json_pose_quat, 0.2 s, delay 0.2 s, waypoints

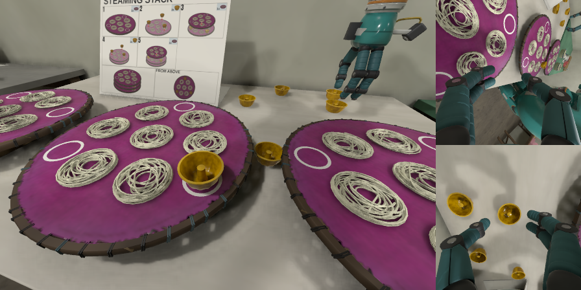R 593 -327 846, 0 0 -100, -97 25 0, 63, tips 0 -41 145, 12 39 146, -12 39 147. L 403 439 921, 1 -71 -71, -1 -71 71, 45, tips 0 31 146, 12 -30 147, -12 -30 147. Base. Head 0 38. Camera 189 0 974, 79 0 -62, 0 -100 0
{"right": {"position": [0.593, -0.327, 0.846], "rotation": [0.002, 0.611, -0.792, 0.000], "gripper": 0.063, "thumb": [0.000, -0.041, 0.145], "index": [0.012, 0.039, 0.146], "middle": [-0.012, 0.039, 0.147]}, "left": {"position": [0.403, 0.439, 0.921], "rotation": [0.384, 0.923, -0.005, 0.005], "gripper": 0.045, "thumb": [0.000, 0.031, 0.146], "index": [0.012, -0.030, 0.147], "middle": [-0.012, -0.030, 0.147]}, "base": [0.000, 0.000, 0.000], "head": [-0.002, 0.663]}

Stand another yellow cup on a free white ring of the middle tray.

{"right": {"position": [0.594, -0.327, 0.815], "rotation": [0.000, 0.607, -0.794, -0.001], "gripper": 0.061, "thumb": [0.000, -0.039, 0.145], "index": [0.012, 0.038, 0.146], "middle": [-0.012, 0.037, 0.147]}, "left": {"thumb": [0.000, 0.032, 0.146], "index": [0.012, -0.031, 0.147], "middle": [-0.012, -0.031, 0.147]}}
